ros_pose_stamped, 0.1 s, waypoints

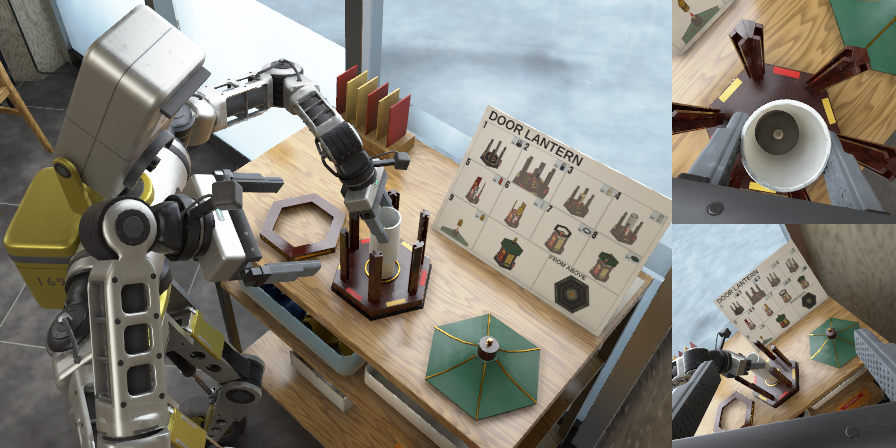R 322 -167 547, 73 49 -48, 43 -87 -24, 110. L 452 182 171, 41 -8 -91, -21 -98 -1, 58. Base. Camera 410 -696 1133, -4 67 -74, 100 5 -1
right_pose: {position: {x: 0.3218, y: -0.1670, z: 0.5474}, orientation: {x: -0.850, y: -0.136, z: -0.462, w: 0.214}}
right_gripper: {position: 0.1100}
left_pose: {position: {x: 0.4523, y: 0.1817, z: 0.1715}, orientation: {x: 0.971, y: -0.104, z: 0.215, w: 0.019}}
left_gripper: {position: 0.0583}
base: {forward: 0.0000, left: 0.0000, turn_left: 0.000}

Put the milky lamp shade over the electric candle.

right_pose: {position: {x: 0.3225, y: -0.1667, z: 0.5472}, orientation: {x: -0.850, y: -0.136, z: -0.462, w: 0.214}}
left_pose: {position: {x: 0.4523, y: 0.1821, z: 0.1314}, orientation: {x: 0.971, y: -0.098, z: 0.216, w: 0.023}}
left_gripper: {position: 0.0513}
